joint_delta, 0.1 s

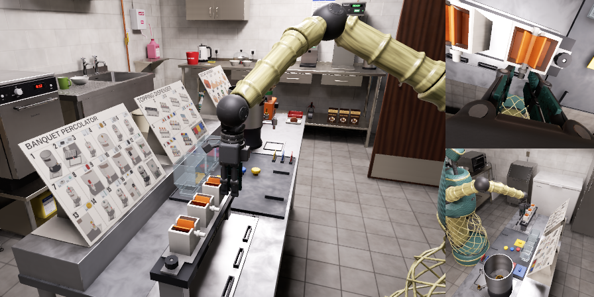R joints 120 11 48 90 -54 -60 63, 779 53 170, -1 0 -100, -9 -100 0, 27. Torso joints 616. Base. Camera 642 829 614, 19 -91 -38, -98 -21 0

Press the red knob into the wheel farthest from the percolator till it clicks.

R509506512499503483499500 B500500500
